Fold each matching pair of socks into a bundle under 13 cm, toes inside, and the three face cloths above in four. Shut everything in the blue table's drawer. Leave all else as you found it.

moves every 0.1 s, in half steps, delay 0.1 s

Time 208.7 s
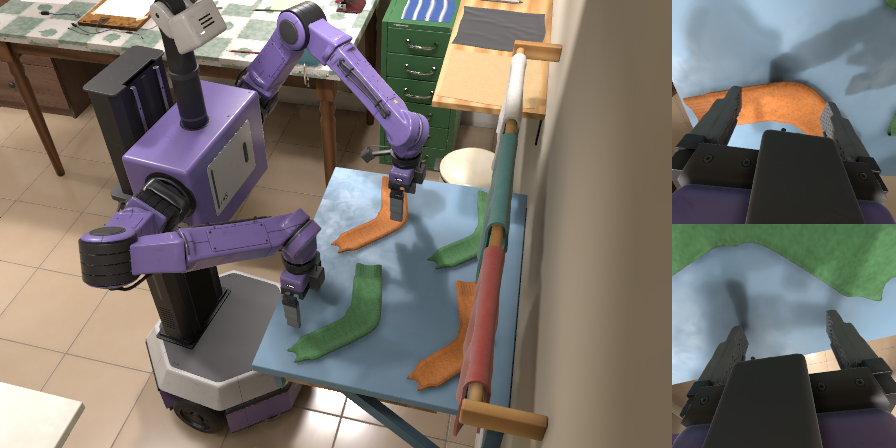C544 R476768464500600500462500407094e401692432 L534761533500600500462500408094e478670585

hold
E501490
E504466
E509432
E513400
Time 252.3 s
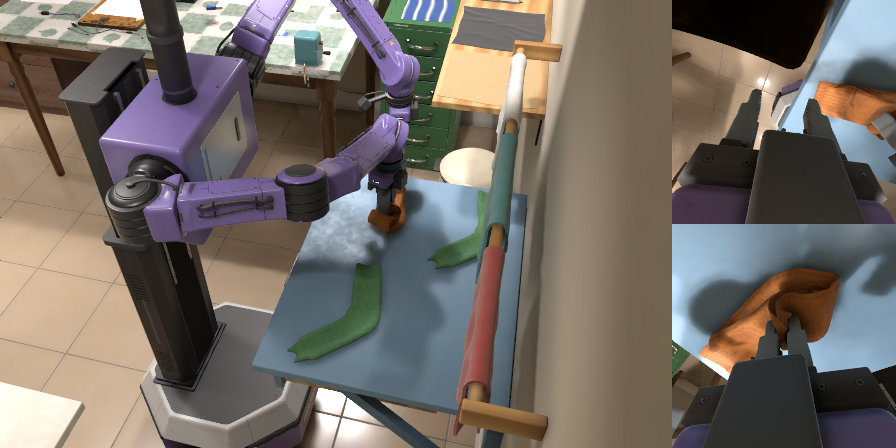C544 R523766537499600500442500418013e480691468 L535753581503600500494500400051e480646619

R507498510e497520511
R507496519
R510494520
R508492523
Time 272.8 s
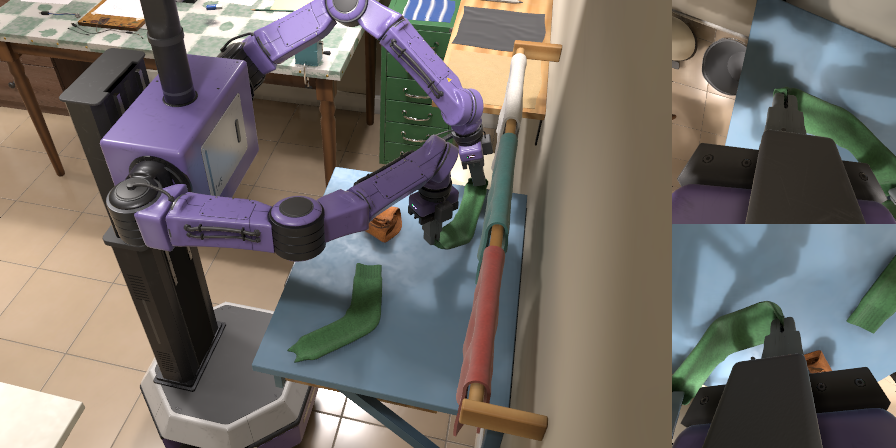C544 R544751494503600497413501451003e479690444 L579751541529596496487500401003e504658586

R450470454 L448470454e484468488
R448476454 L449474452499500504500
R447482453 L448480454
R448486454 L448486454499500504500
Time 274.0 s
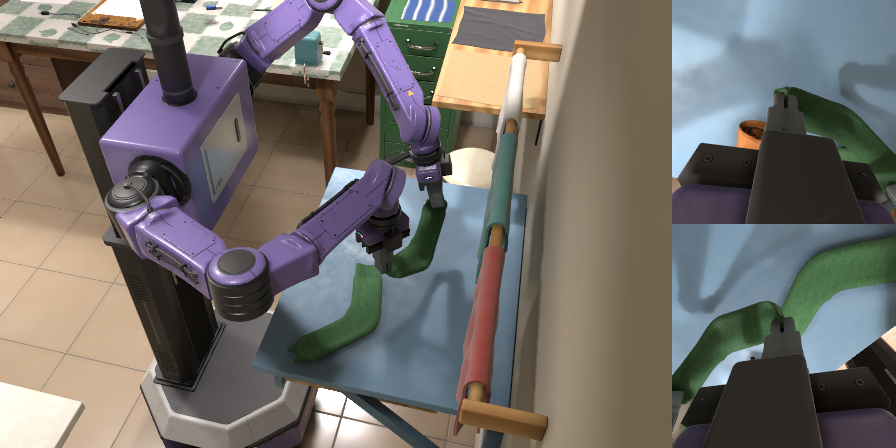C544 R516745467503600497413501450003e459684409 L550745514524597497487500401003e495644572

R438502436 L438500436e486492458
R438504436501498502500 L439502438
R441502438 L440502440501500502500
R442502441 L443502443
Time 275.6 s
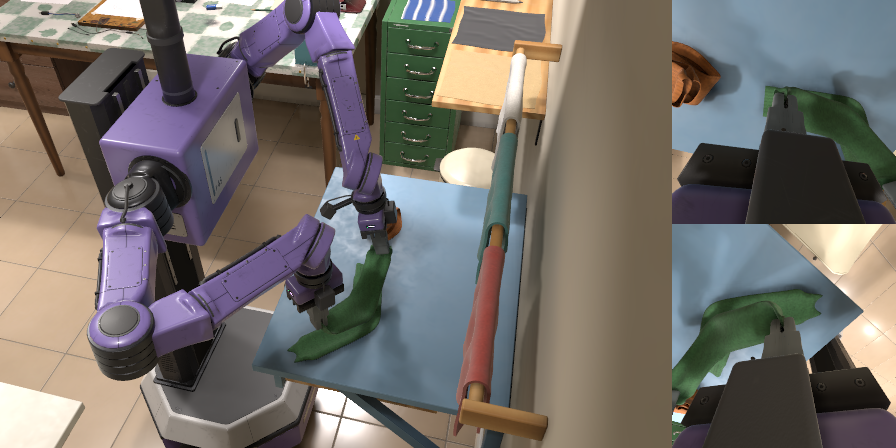C544 R484750438502600497415500448003e418690388 L518750485520598498488500401003e485643548

R491518498 L493518498
R496508499
hold
hold
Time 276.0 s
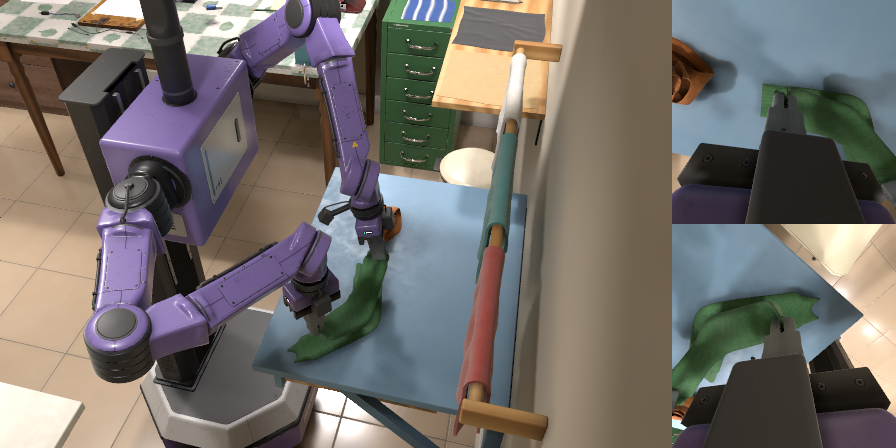C544 R483753438502600497415500448003e416691388 L517753485519598497488500401003e486645547

hold
R498506501 L496506501
R494514502 L492514502501500502500
R490524503 L490524503
R488528503 L488528503501500504500
R488532503 L488530501
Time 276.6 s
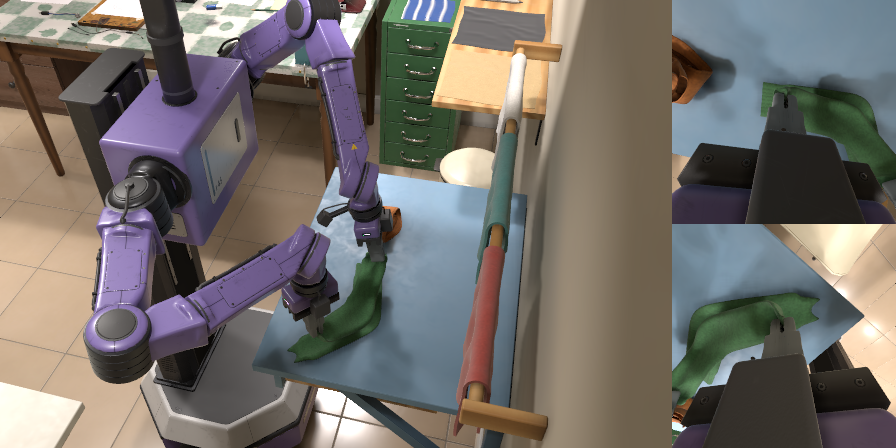C544 R482755438502600497415500448003e416691388 L516755485518598498488500401003e486645546

R487532506 L486532502501500504500
R487532506 L487532504
R487532506502500501500 L487532504499500504500
R488532503 L488530503
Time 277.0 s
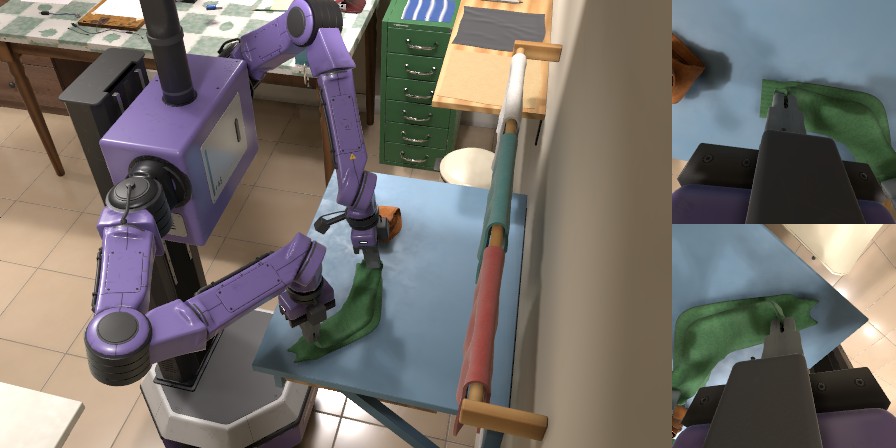C544 R480761439502600497415500448003e415693387 L513761485516599498488500401003e486648543

R490528503 L488528503e511516495
R490524503 L490524503501500502500e512514497
R492518502 L492518502e513514501
R494512502 L494510502
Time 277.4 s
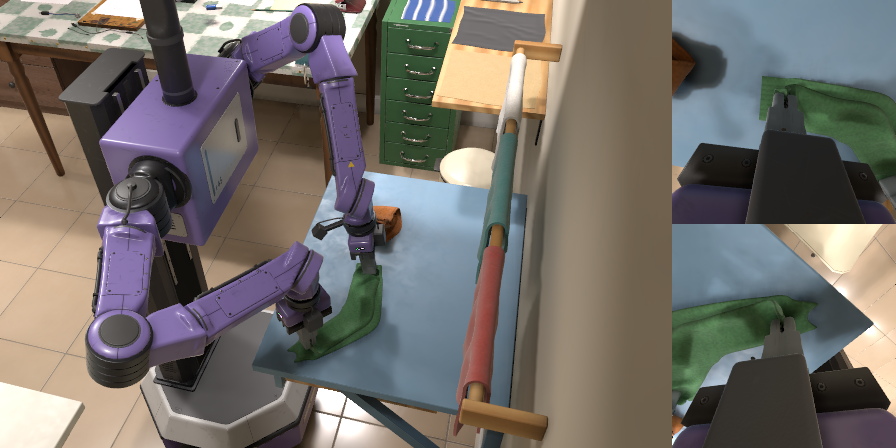C544 R478767439501600498415500448003e415694387 L511766486514599498488500401003e488650542

L498504501
hold
hold
R495500497500500500510 L500500506501500502510
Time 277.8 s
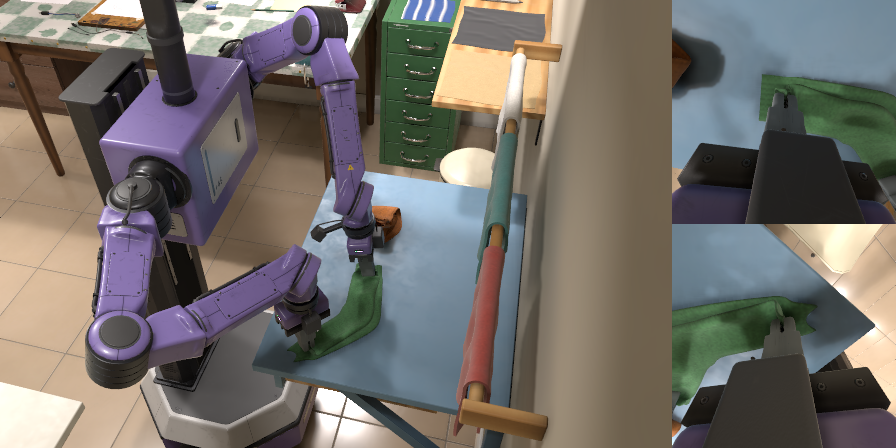C544 R477768440501600498415500448003e414695387 L511768486514599498488500401003e489651542

R490500494500500500522 L501502512501500504522
R488500493 L500502516500500506500
R486500494 L501502518500500506500
R485500492 L501500518
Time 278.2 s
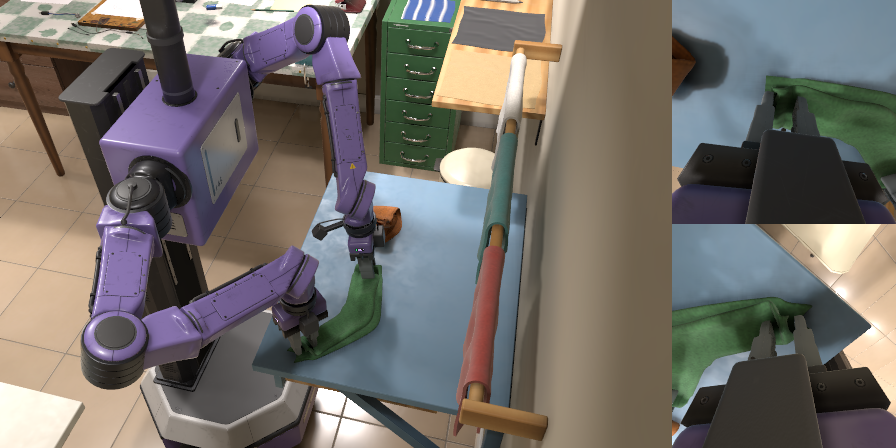C544 R476768439501600498415500448025e412695387 L511768488512599499488500401025e490652544

R483500490 L503500520
R482500488 L503498520
R482500488 L502498522
R483498490 L502498522
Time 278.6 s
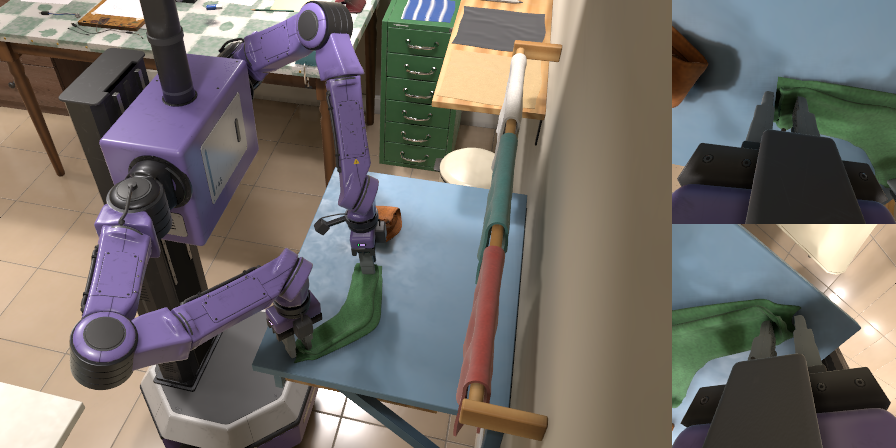C544 R473768437501600498415500448025e408695387 L511768491510599498488500401025e491651546

R483498490 L504498522
hold
hold
hold
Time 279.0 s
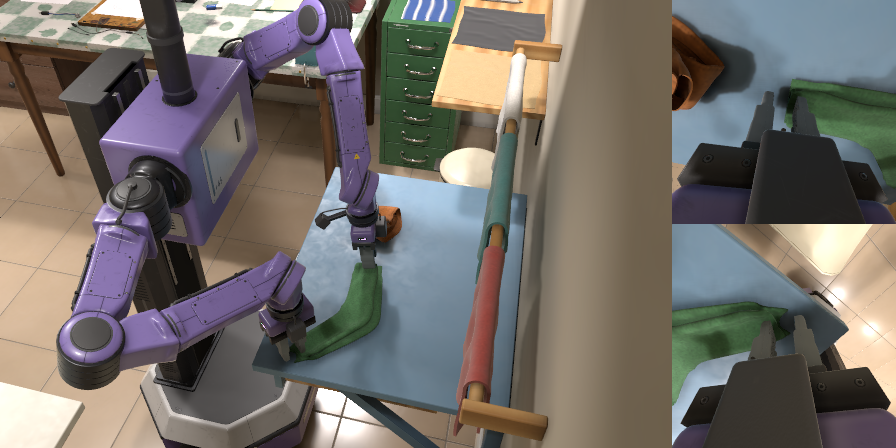C544 R470768435501600498415500448025e404694387 L512768495510599498488499401025e491649548

hold
R500488500500500500507 L501486504
R500476500500500500515 L502470508
R500470500 L503456510e498478530
R501472502500500500510 L503454512500500500503
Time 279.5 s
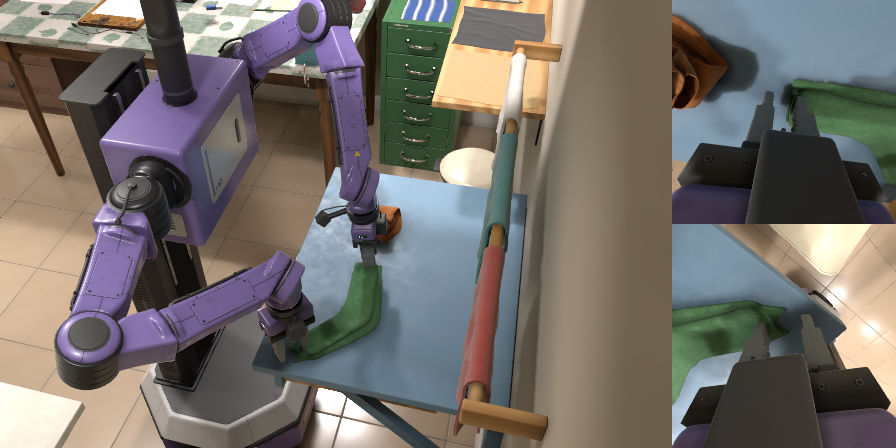C544 R470766435501600498415500448040e403694387 L512765495510599498488500401025e491648550

R508480506502500499500 L504458515501498502500
R517488510504500499508 L505464519501500504507
R525496514506500498500 L505468526502500506500
R528498517505500496500 L508472529502500506508
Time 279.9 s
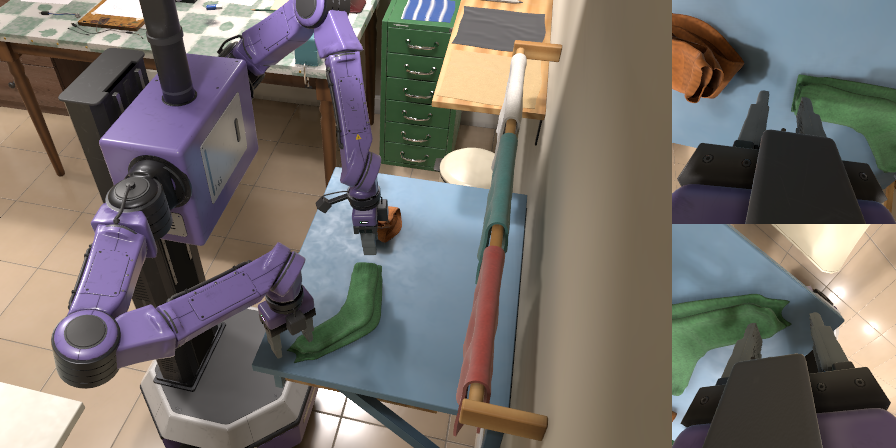C544 R471762436502600499415501448058e404693387 L513758498510600498489500401035e490644556

R520498513 L509474531502500506500
L507476533502500506504
R502500501 L506480529500500506500
L505484524502500506500
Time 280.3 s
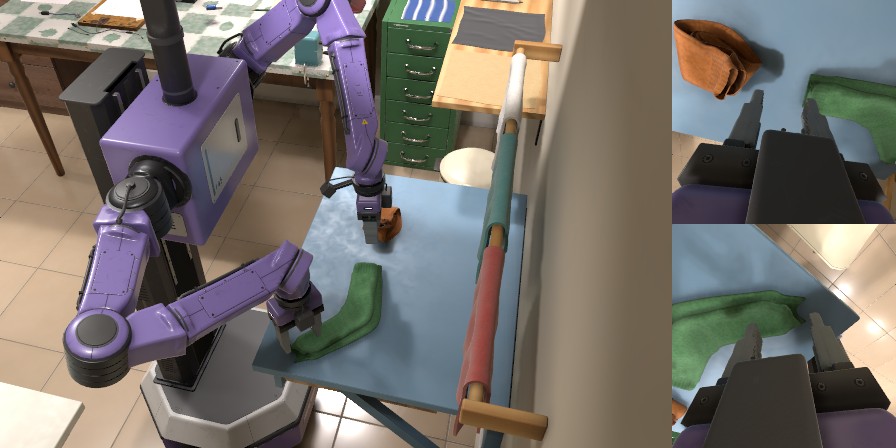C544 R475762438503600502415504448058e408693387 L514753503506600499488500401047e491642563

L504490513501500504500
hold
hold
hold
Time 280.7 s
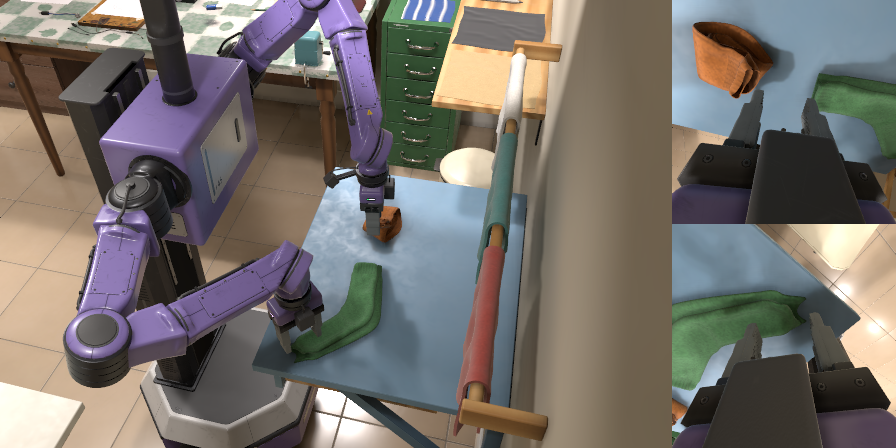C544 R475762438503600502415504448058e408693387 L515751506504600499488500401047e492641567

R498510501500498500500
R498522501500498500497
R498530501500498500500
R498530501500498500500
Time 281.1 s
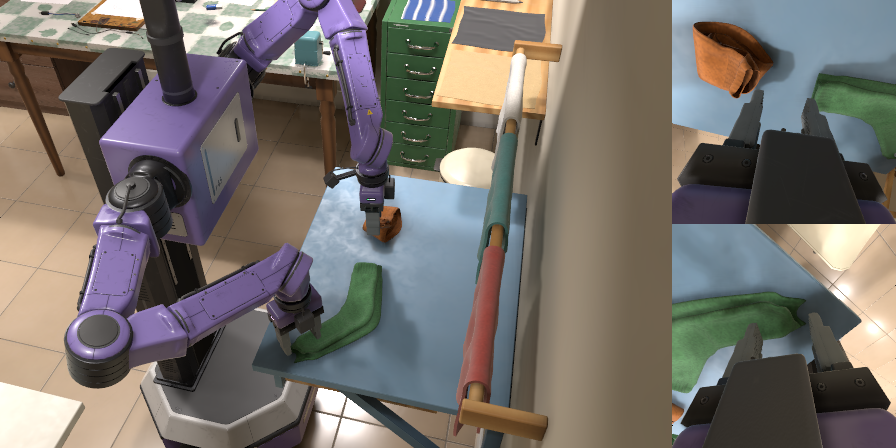C544 R475765438503600502415504447055e408693387 L515751506504600499488500401047e492641567

R499526502
R499522502
R500516500
R500512500
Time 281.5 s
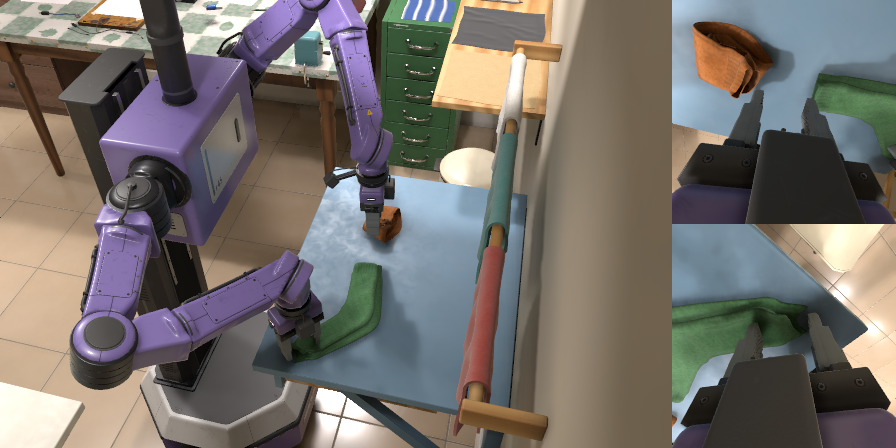C544 R475769439503600502416503446055e409694387 L515751506504600500488500401047e492641567

R500508500
hold
hold
hold
R502504501500500500493
